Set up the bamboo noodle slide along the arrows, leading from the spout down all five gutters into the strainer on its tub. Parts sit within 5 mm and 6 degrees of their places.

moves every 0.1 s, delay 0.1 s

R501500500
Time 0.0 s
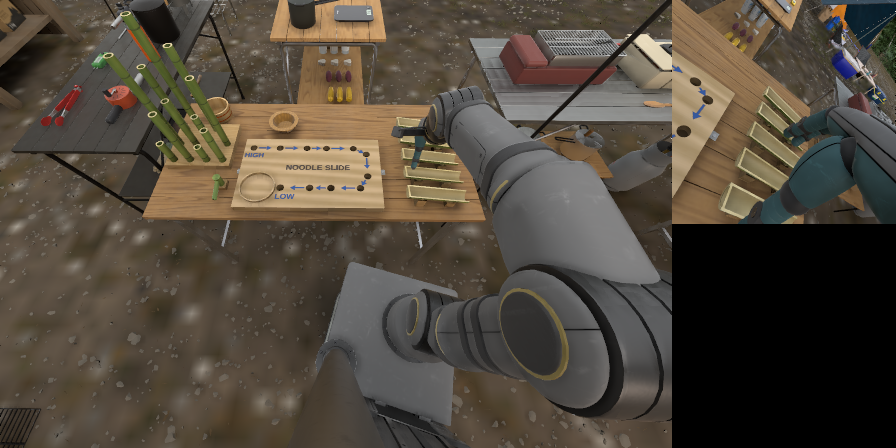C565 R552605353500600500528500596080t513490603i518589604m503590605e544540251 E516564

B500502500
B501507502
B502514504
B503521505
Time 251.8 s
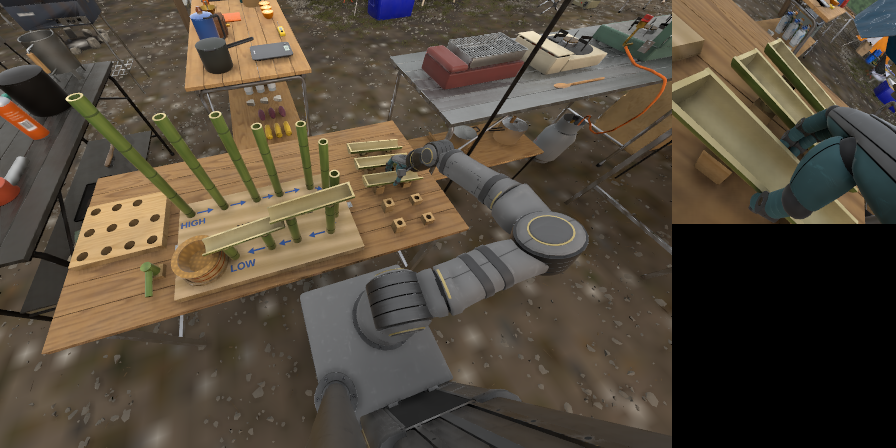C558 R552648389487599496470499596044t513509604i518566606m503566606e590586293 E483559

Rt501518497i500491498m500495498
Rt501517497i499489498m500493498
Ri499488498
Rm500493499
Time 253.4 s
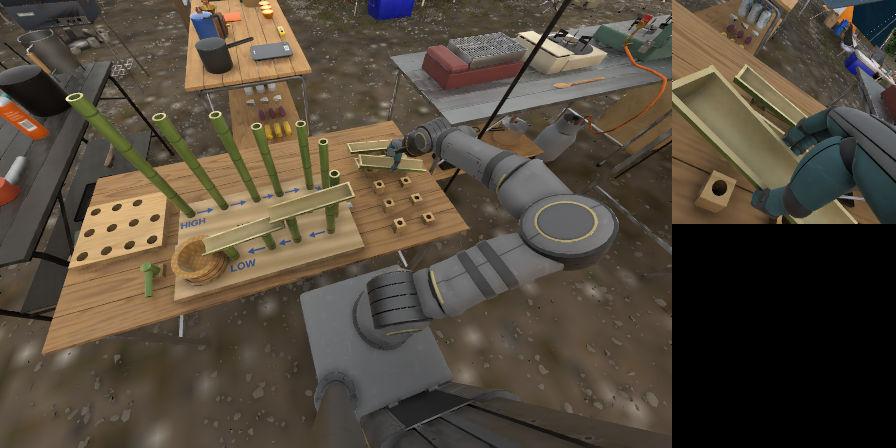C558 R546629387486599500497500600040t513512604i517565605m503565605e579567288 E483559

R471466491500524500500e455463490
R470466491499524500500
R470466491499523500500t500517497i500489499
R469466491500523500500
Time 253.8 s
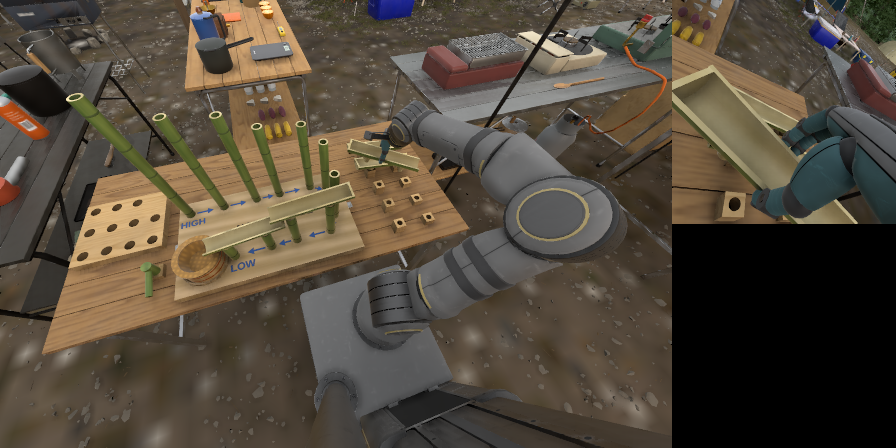C558 R537617384487599504524500597040t513512604i517565605m503565605e564554284 E483559

R468467490500523500500
R467468489500523500500
R467468489500523500500
R466469489500523500500
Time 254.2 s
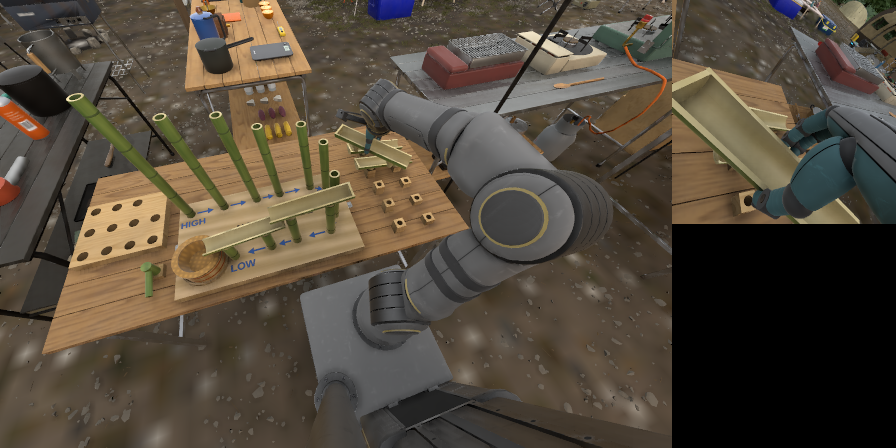C558 R527607381488599507546500589040t512512604i518565606m503566605e550547282 E483559

R466470488500523500500
R465472488500523500500
R465474487500523500500
R465477487499523500500
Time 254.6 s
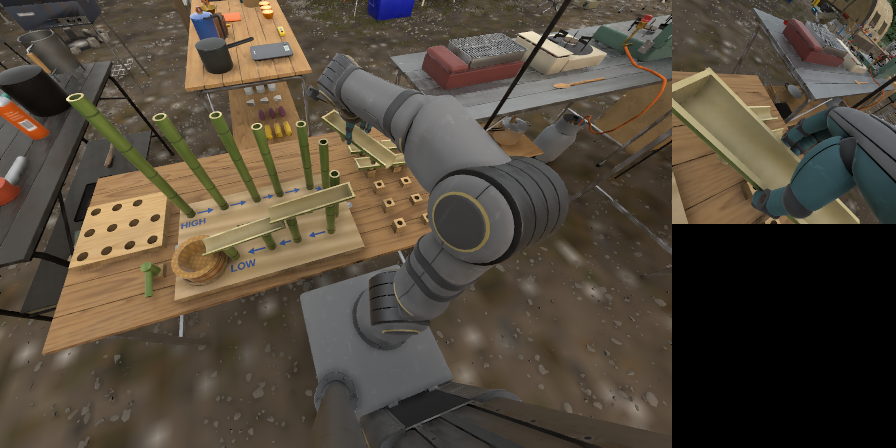C558 R515596377491599510571499570040t512512604i518565606m503566605e537544281 E483559

R467482488499523500500
R469488489500523500500e446508500
R473497491500521500500
R478504493500519500500
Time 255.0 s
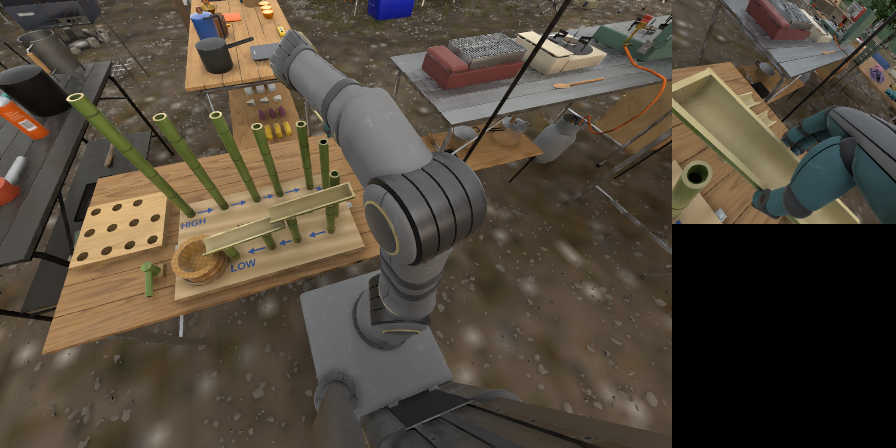C558 R503589372494599512588500548040t512512604i518565606m503566605e520545282 E483559

R486509495500514500500
R493511497500509500500
R498508499500505501500
R500504500
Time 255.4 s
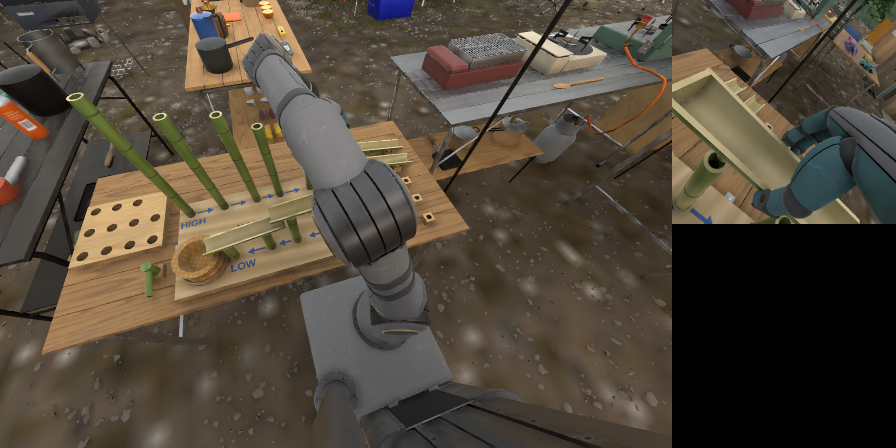C558 R497591370496599513595499531040t512512604i518565606m503566605e509548283 E483559

hold
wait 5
R502500501
hold
hold
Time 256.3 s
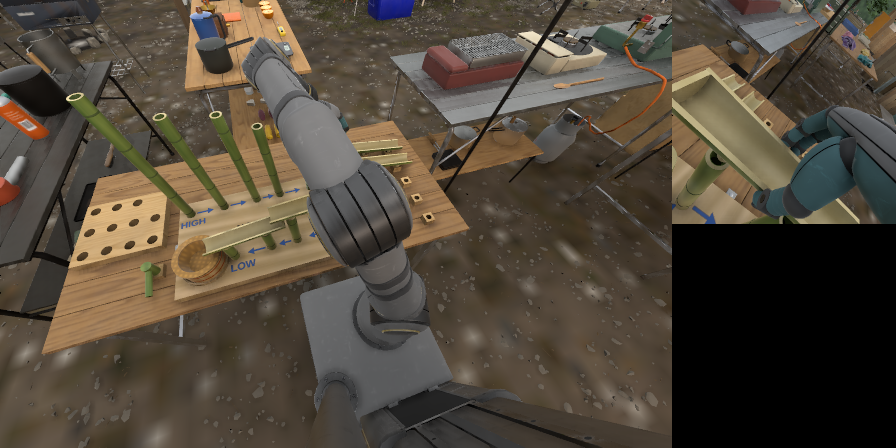C558 R497592370496599513596500529040t512512604i518565606m503566605e508549283 E483559

hold
hold
R500504501500501499500
R500508502501501499500
R500509503501501499500
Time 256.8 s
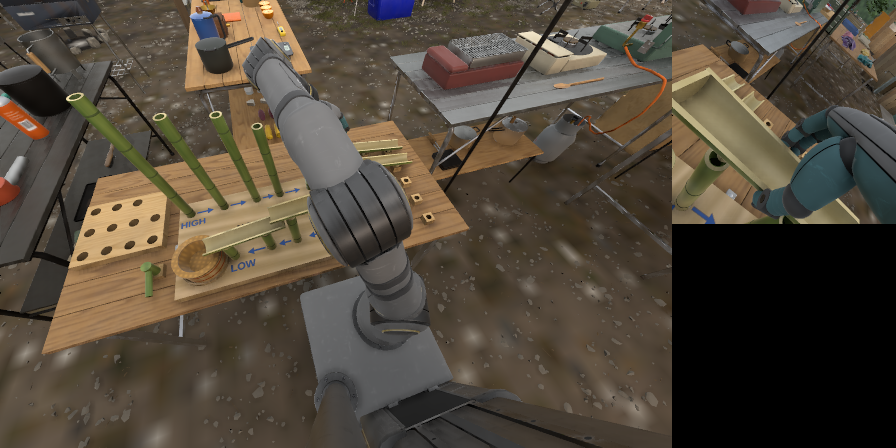C558 R497592370496599513596500529040t512512604i518565606m503566605e508549283 E483559

R501508502
R501506501
R501507500
R500508500
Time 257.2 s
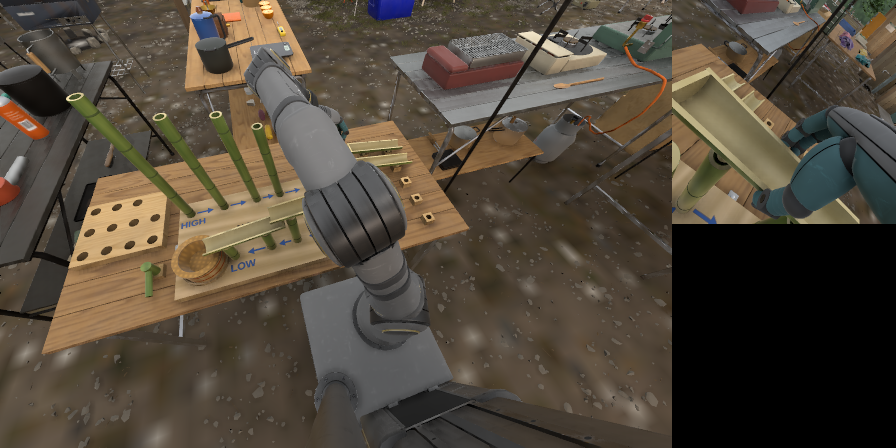C558 R497596371497599514596499528040t512512604i518565606m503566605e507549283 E483559

R500509501
R500508501
R501506501
hold
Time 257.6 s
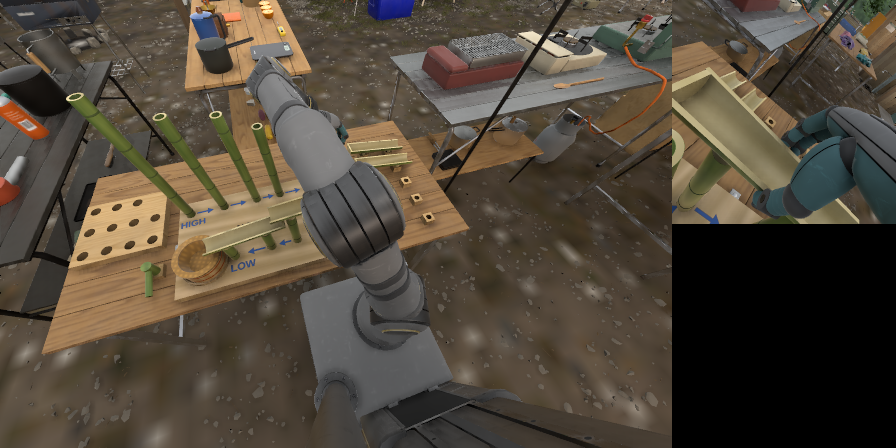C558 R497599371497599514596499528040t512512604i518565606m503566605e507549283 E483559

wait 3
R501500500t501509499i500494499m500497499
Rt500499500i500499500m500499500
Ri500501500m500501500
Rt500499500i500502500m500502500
Rt500499500i500503500m500503500
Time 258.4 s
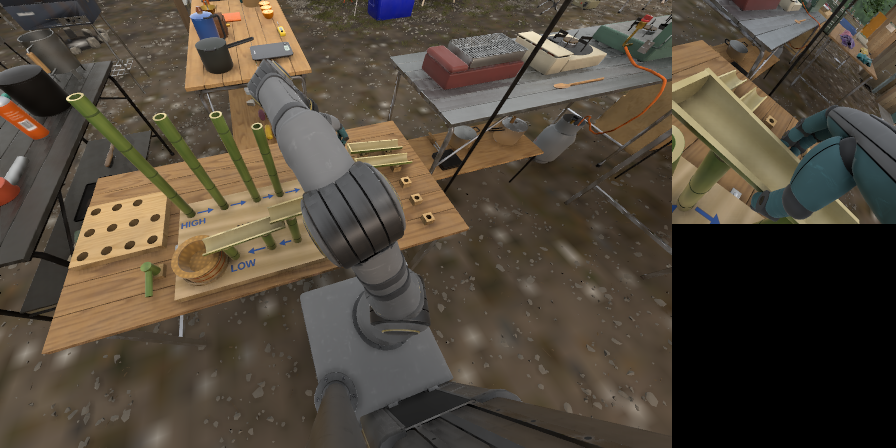C558 R497600371497599514596499528042t512511604i518566606m503566605e507549283 E483559

Rt500498500i500503500m500503500
Rt500492500i500508500m500508500
Rt500493500
hold
hold
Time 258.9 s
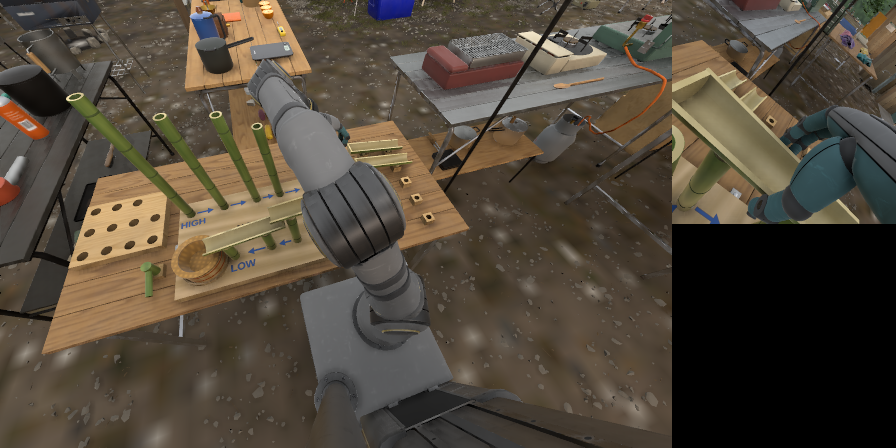C558 R497599371497599514596499528057t512504604i518574606m503574605e507549283 E483559

Rt501500500
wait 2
R500491501
R501482501500499500500
R504476502500495500500
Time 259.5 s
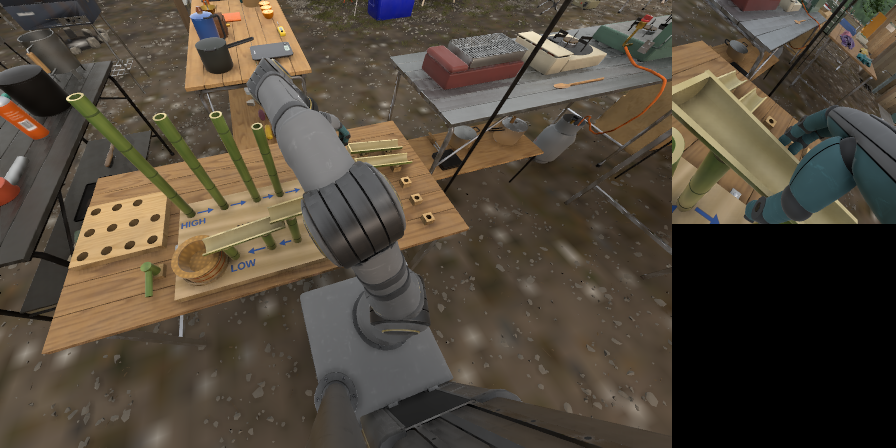C558 R497598371497599514596499528060t513503604i518575606m503576605e507549283 E483559

R507476504500490500500t500498500i500502500m500502500
R514480508500485500500
R520484512500481500500t500499500
R526491516500478500500
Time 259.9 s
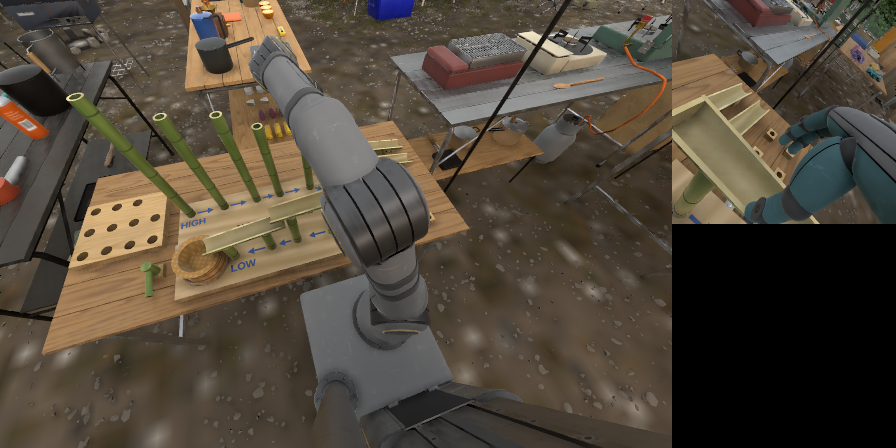C558 R500590372495599514592499540063t513502604i518577606m503577605e512547282 E483559

R529498519500477500500
R531505521500477500500
R532510522500477500500
R532516523500477500500
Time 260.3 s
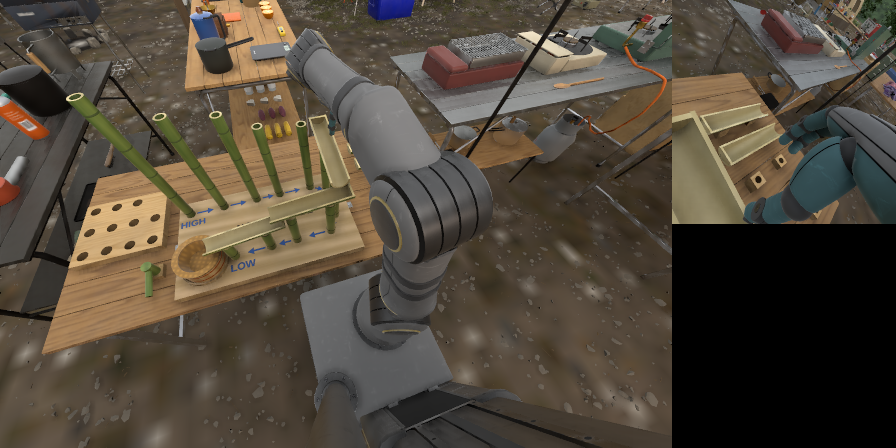C558 R509590379492599512578499563063t513502604i518577606m503577605e524545282 E483559

R532522523500477500500
R530526524500477500500
R529528524500477500500
R528530524500477500500
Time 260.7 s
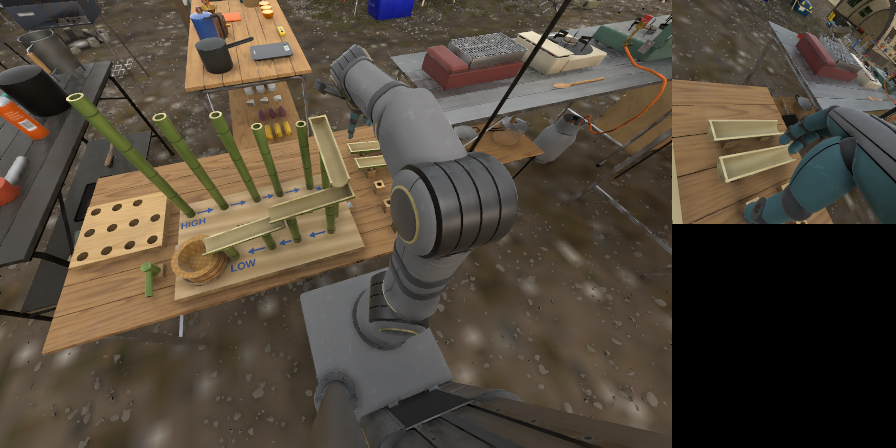C558 R519598386489599508558500582063t513502604i518577606m503577605e529544282 E483559

R528532525500477500500
R529533525501477500500
R529534525501477500500
R528535525501477500500
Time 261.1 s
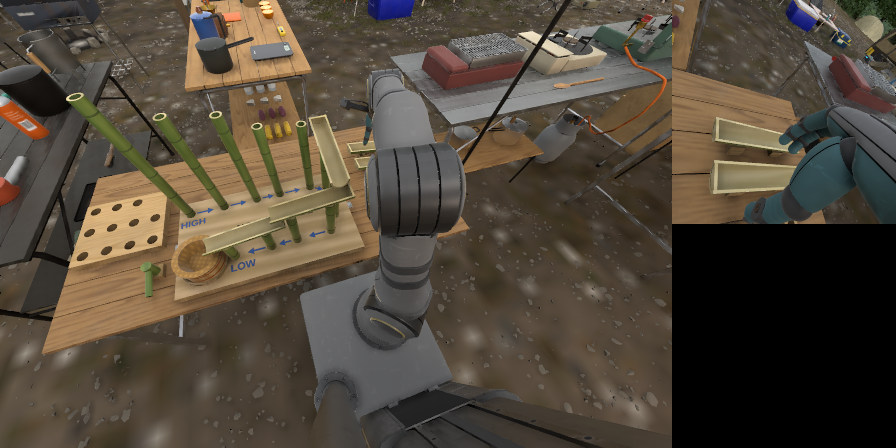C558 R529608394487599505534500594063t513502604i518577606m503577605e522546288 E483559

R527536524500477500500
R526536523500476500500
R524537522500476501500
R522537520501476501500
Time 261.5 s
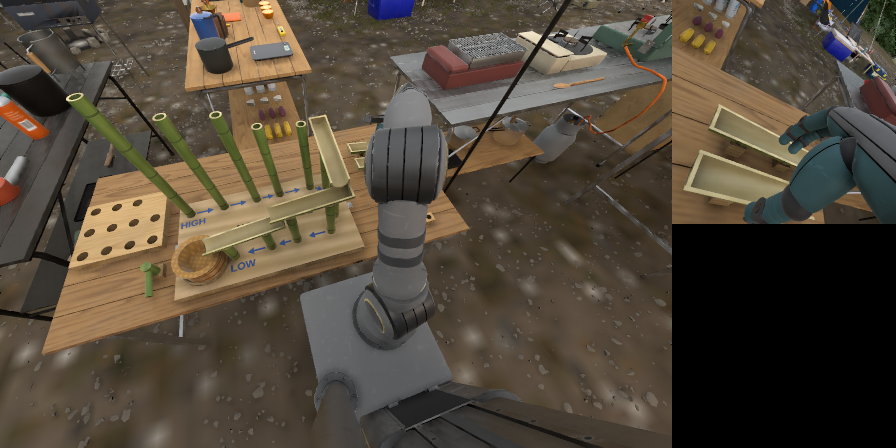C558 R537619401487599501511500599063t513502604i518577606m503577605e523550301 E483559

R520536519501477500500
R516534515501479500500
R512531511500481500500
R508526507500486500500
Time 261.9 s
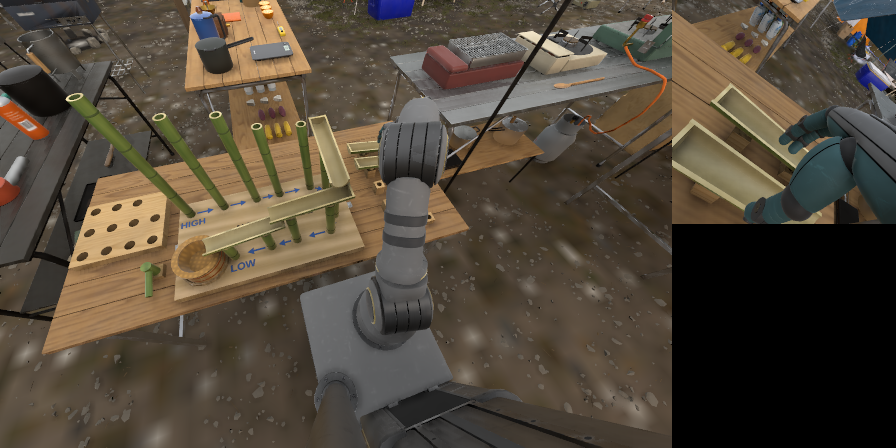C558 R544631407487599498484500599063t513502604i518577606m503577605e530558314 E483559

R505520504500491500500
R502513502
hold
hold
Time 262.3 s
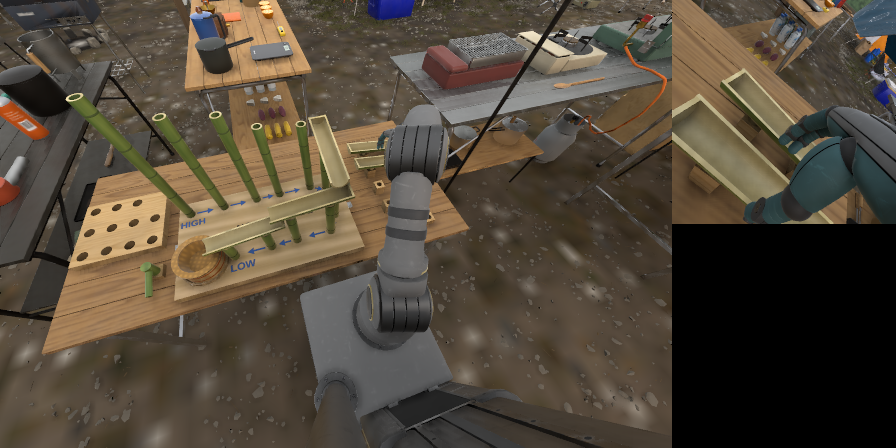C558 R546639409487599496471500596063t513502604i518577606m503577605e534563320 E483559

hold
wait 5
R500510500
R500521500500499500500
R500526500
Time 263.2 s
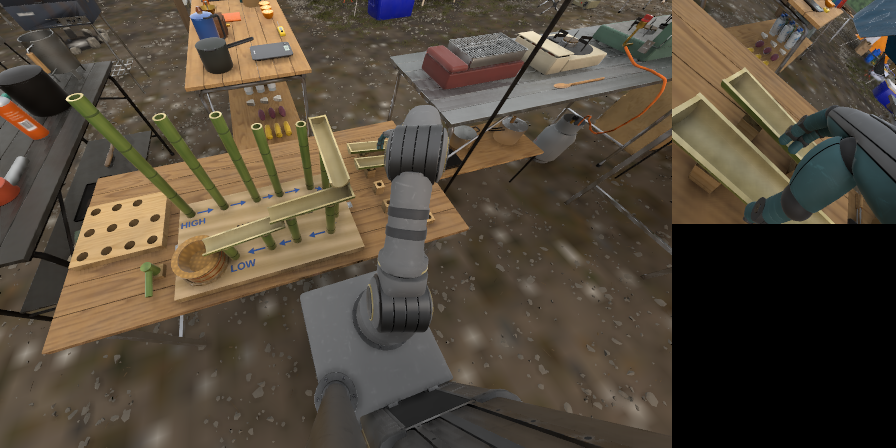C558 R546640409487599496471500596063t513502604i518577606m503577605e534563320 E483559

R500523500
R500514500
hold
hold
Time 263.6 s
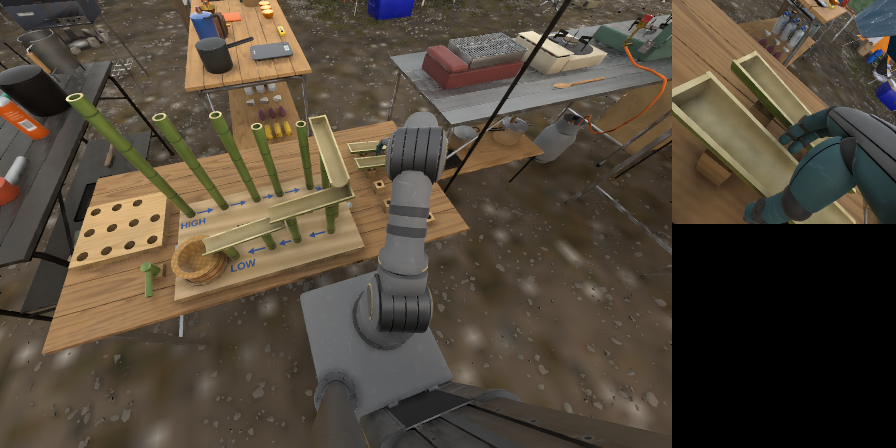C558 R546648409487599496470500596063t513502604i518577606m503577605e535566323 E483559

Rt500503500i500499500m500497500
Rt500505500i500496500m500495500
Rt500505500
Rt500505500i500496500m500495500
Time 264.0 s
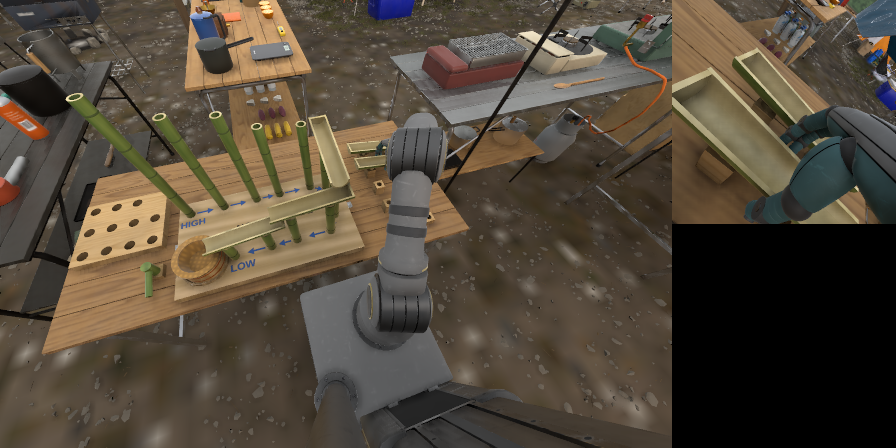C558 R546648409487599496470500596059t513504604i518576606m503575605e535566323 E483559

Rt500505500i500496500m500495500
Rt500505500i500496500m500495500
Rt500505500i500496500m500495500
Rt500504500i500496500m500495500
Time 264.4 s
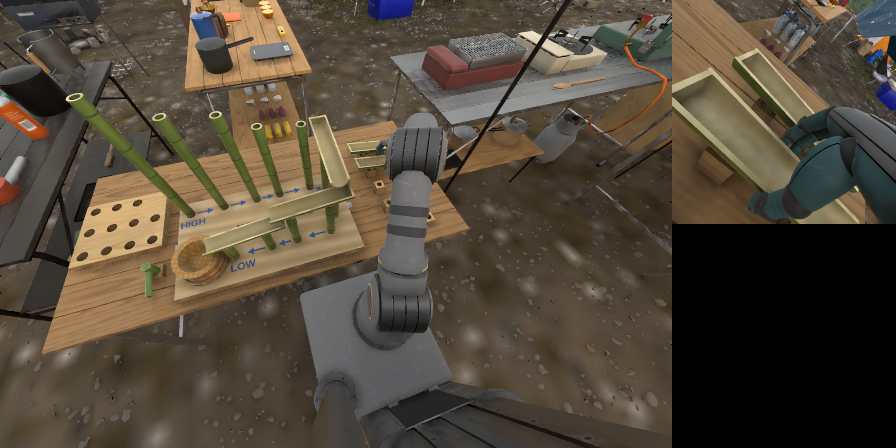C558 R546648409487599496470500596048t513510604i518571606m503569605e535566323 E483559

Rt500499500i500496500m500498500
Ri500495500m501500500
Ri500495500
Rt500504500i500498500m500498500
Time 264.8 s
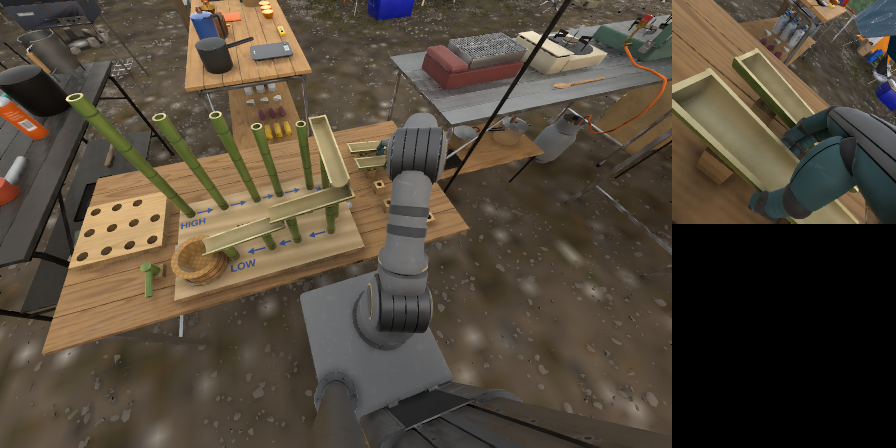C558 R546648409487599496470500596044t513509604i518566606m504567606e535566323 E483559

Rt500512499i500496499m500496499
Rt501518498i500492499m500494499
Rt501518497i500490498
Rt501517497i499488498m500492498
hold
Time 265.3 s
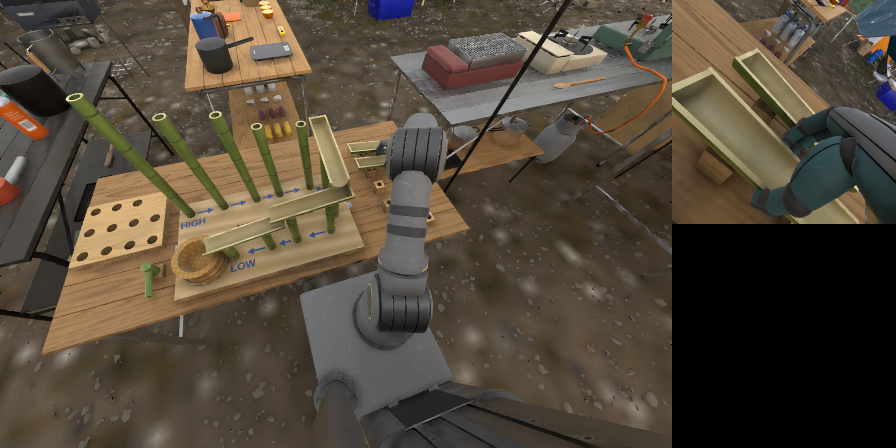C558 R546648409487599496470500596041t513513604i518566606m504566605e536566323 E483559

hold
R500492500
R500482500e494495496
R499471499
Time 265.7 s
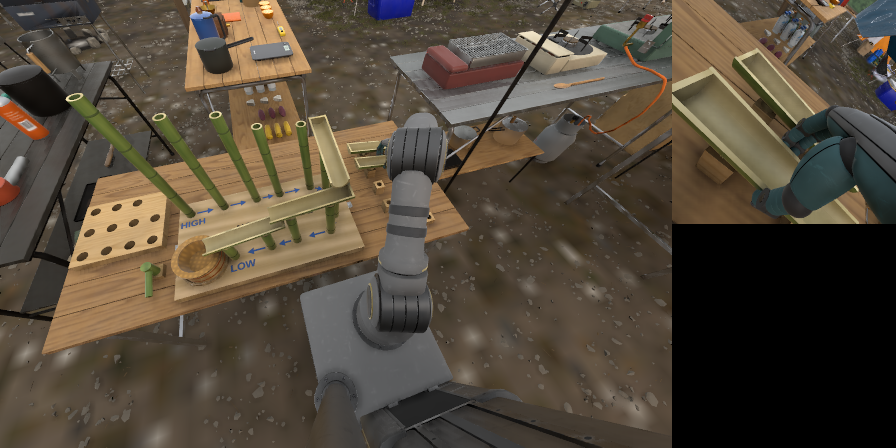C558 R546648409487599496470500596040t513512604i517565605m503565605e535566323 E483559

R497462498
R493452496
R488444493
R484440490
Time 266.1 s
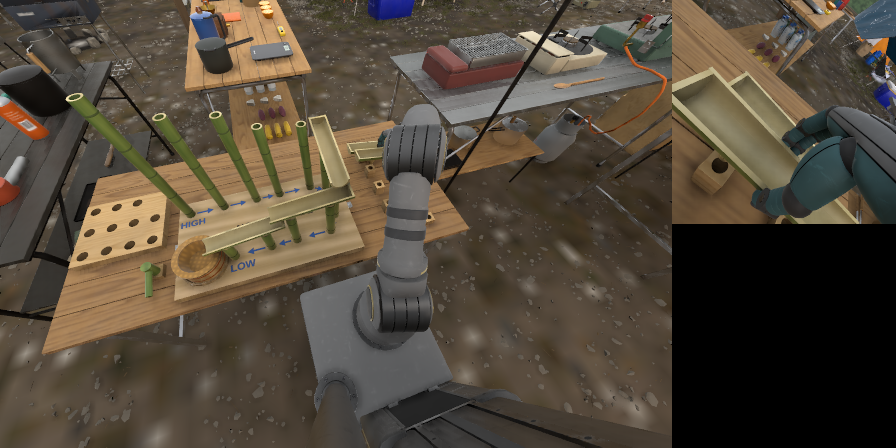C558 R545636408487599496470500596040t513512604i517565605m503565605e533562319 E483559

R481438488
R478438487
R476438486
R474439486
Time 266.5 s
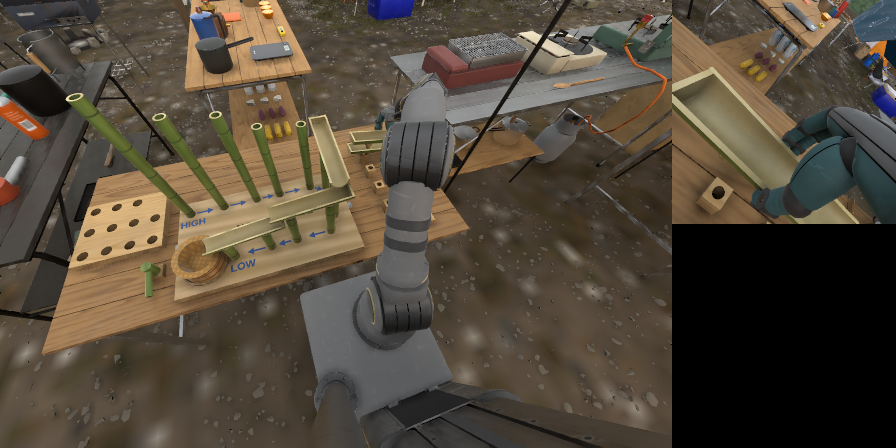C558 R539618405487599496470500596040t513512604i517565605m503565605e530554310 E483559

R472441485
R467445484
R461449483
R454456483
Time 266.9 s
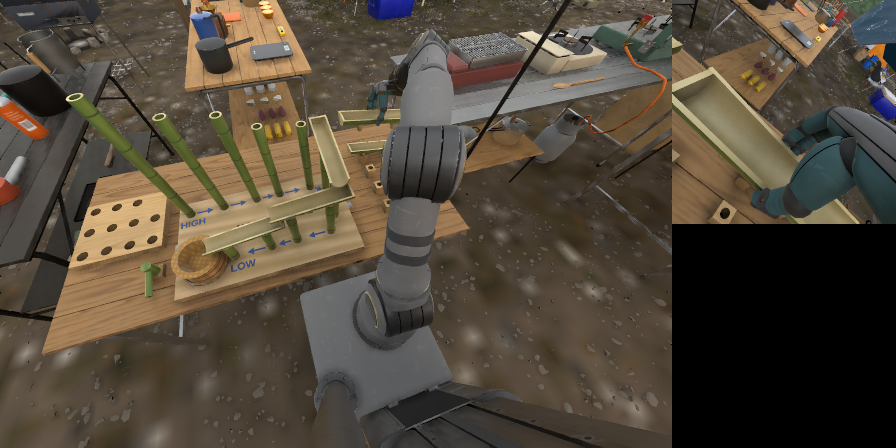C558 R530598400487599496470500596040t513512604i517565605m503565605e528550301 E483559

R449462482
R444469482
R441473482
R439478482
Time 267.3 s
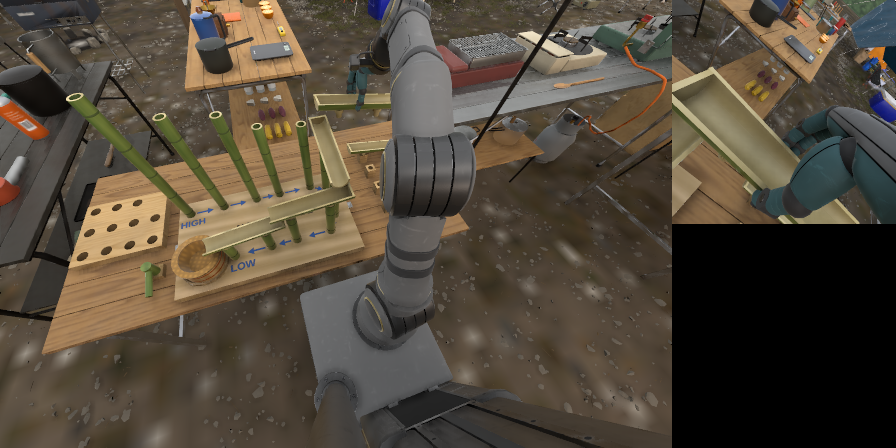C558 R515583394487599496471500596040t513512604i517565605m503565605e526547294 E483559

R438481482
R437483483
R437484483
R439488484
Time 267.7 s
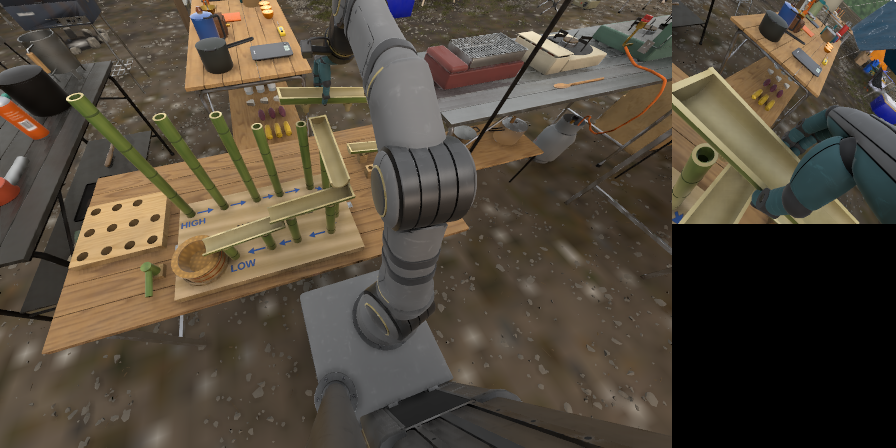C558 R491575387487599496470500596040t513512604i517565605m503565605e524546291 E483559

R442492484
R450498486
R460504489
R473511493
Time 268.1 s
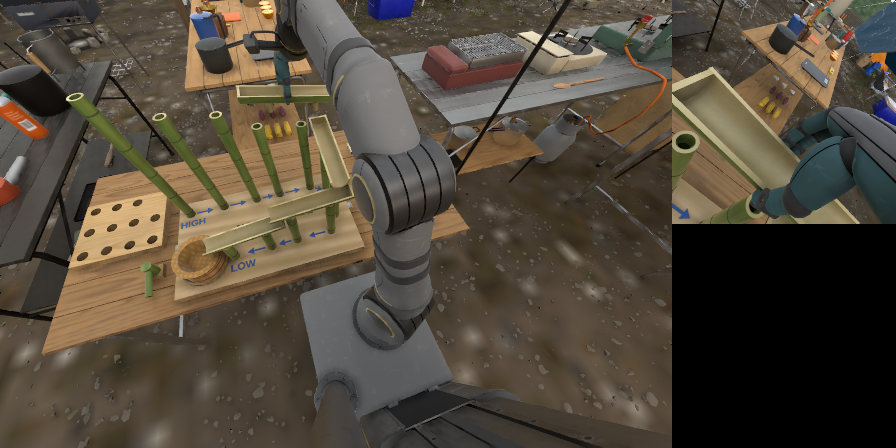C558 R471572382487599496471500596040t513512604i517565605m503565605e519547291 E483559

R484515496
R493513498
hold
R500502500
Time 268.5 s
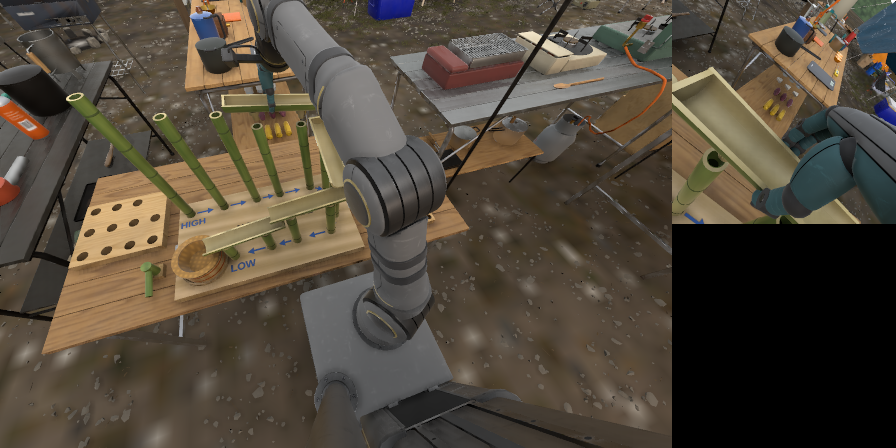C558 R464576380487599496470500596040t513512604i517565605m503565605e517547291 E483559

hold
hold
Rt500517497i500489498m500494499
hold
R502500501
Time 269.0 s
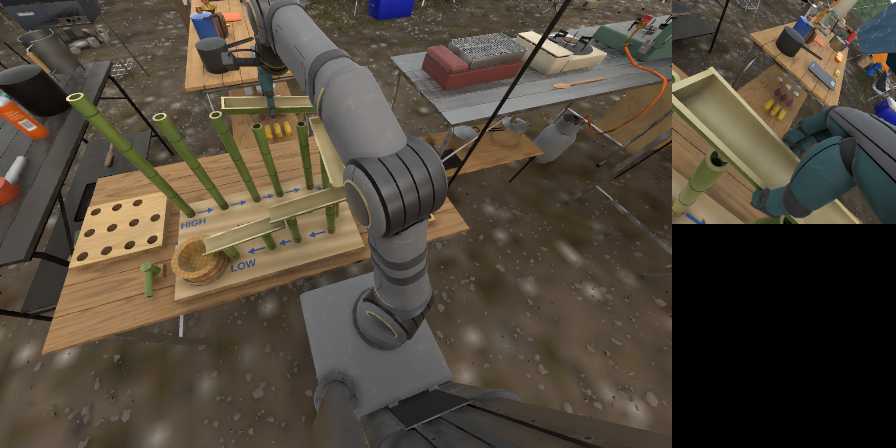C558 R464577380487599496470500596040t513512604i517565605m503565605e518547291 E483559

hold
hold
R501499501
hold
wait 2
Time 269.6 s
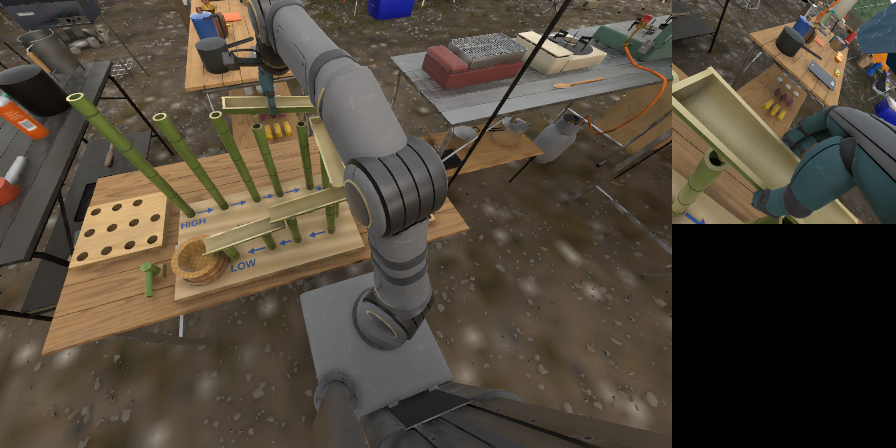C558 R464577380487599496470500596040t512512604i517565605m503565605e518547291 E483559

R499504500501501499500
R497509500
R497510500501501499500
R499508500
R500506500
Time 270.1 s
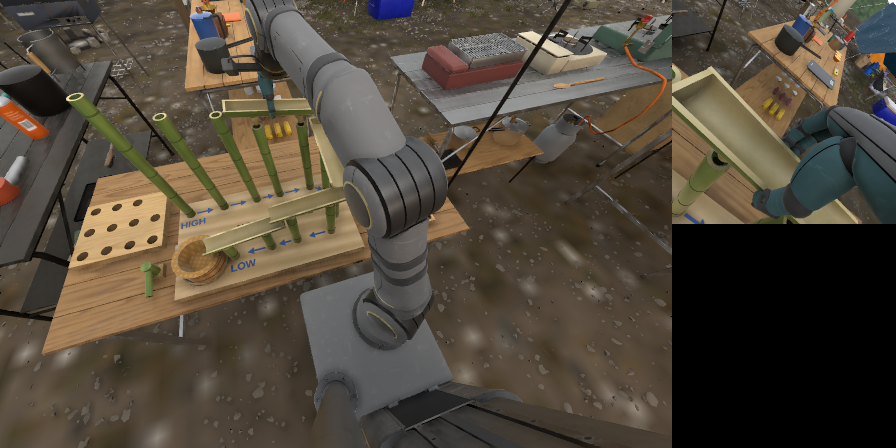C558 R463579380488599497471499596040t512512604i517565605m503565605e517547290 E483559

R500506500
R500508500
R501509501
R501508501
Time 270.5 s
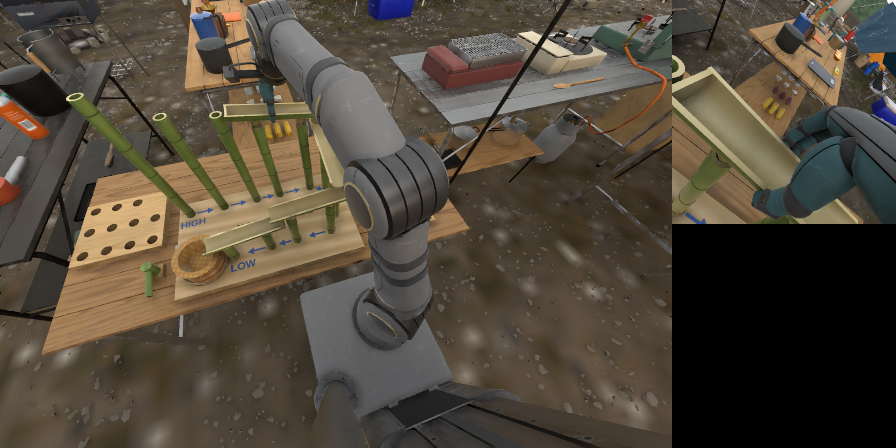C558 R463581380488599497472499596040t512512604i517565605m503565605e518547290 E483559

R501506501
hold
R501501500
hold
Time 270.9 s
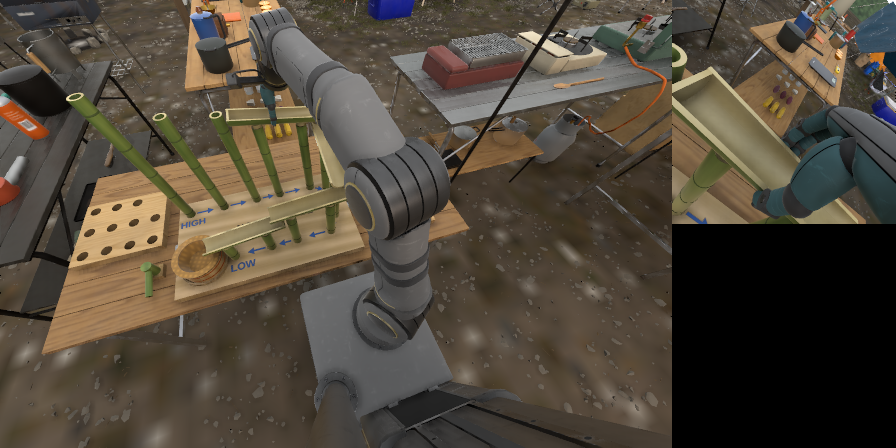C558 R463584380488599497472499596040t512512604i517565605m503565605e518547290 E483559

R501500500
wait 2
Rt501509499i500495499m500497499
Rt500499500i500499500m500499500
Ri500501500m500501500
Rt500499500i500502500m500502500
Rt500499500i500502500m500503500
Rt500498500i500503500m500503500
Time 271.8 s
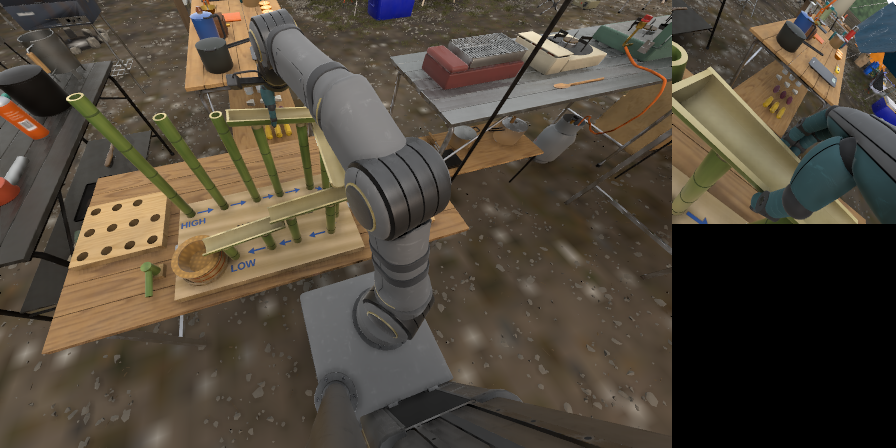C558 R463584380488599497472499596044t512510604i518567605m503567605e518547290 E483559

Rt500492500i500508500m500508500
Rt500493500i500508500
hold
hold
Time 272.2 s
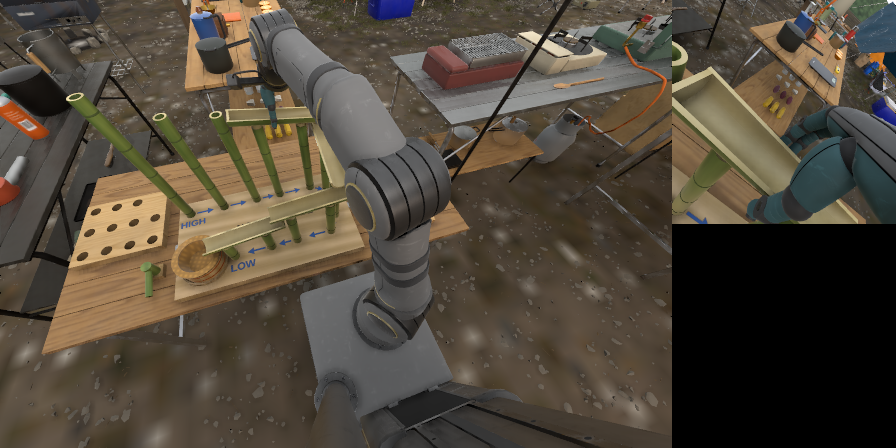C558 R463584380488599497472499596058t512504604i518574605m503575605e518547290 E483559

Rt501500500
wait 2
R500490501
R501481501
R506474503
R514475506t500498500i500502500m500502500
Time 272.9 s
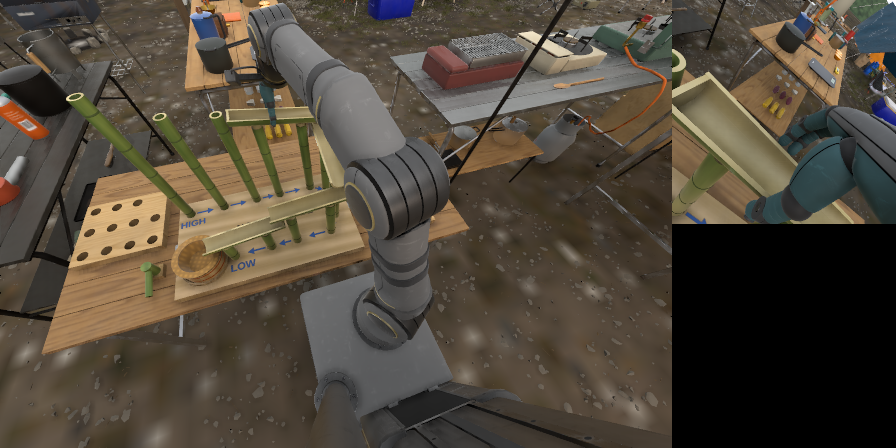C558 R463583380488599497472499596060t513503604i518576605m503576605e518547290 E483559

R525480513
R535488518i500501500
R545498525
R553506529e505502509
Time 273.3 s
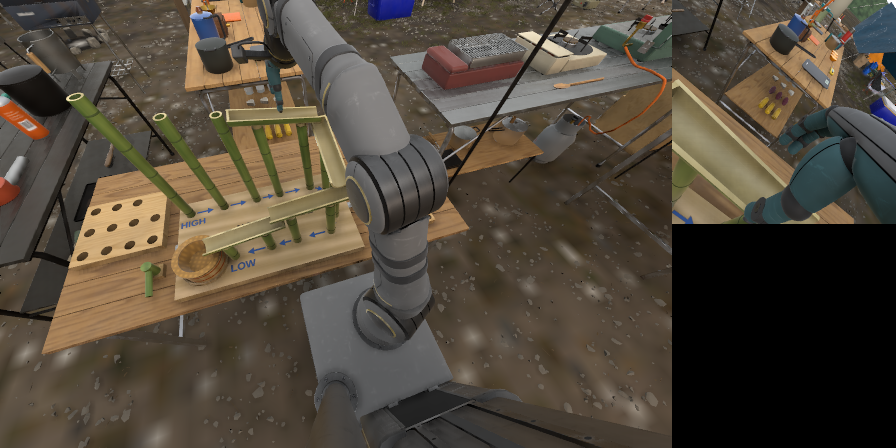C558 R470575383488599497472499596063t513502604i518577605m503577605e518548292 E483559

R557514532
R557520533
R555528533
R552534532500500501500
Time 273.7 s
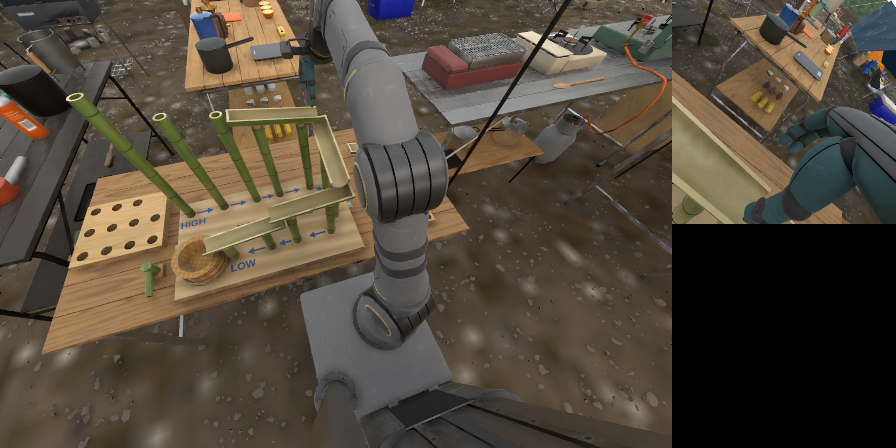C558 R485577392488599497471499596063t513501604i518577605m503577605e520548296 E483559

R549540531
R546543530
R544545530500500500500
R543546530
